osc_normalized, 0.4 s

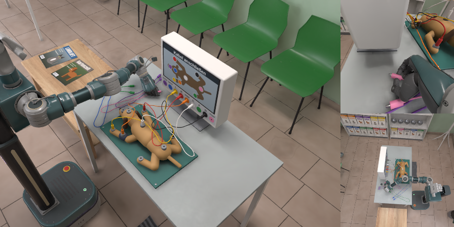R 707 -221 -4, 39 -25 -89, -53 -85 1, 1, tips 18 34 106, 19 57 107, 7 44 67, -10 40 59, -21 41 54. Base. Camera -143 -1164 1209, 48 48 -74, 71 -71 0

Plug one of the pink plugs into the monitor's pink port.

[-0.003, 0.047, 0.101, 0.000, 0.000, 0.000, 0.99, -0.002, -0.009, 0.009, -0.005, 0.011, 0.013, 0.000, 0.006, -0.014, 0.000, 0.006, -0.004, -0.002, 0.007, -0.014, 0.000, 0.000, 0.000]
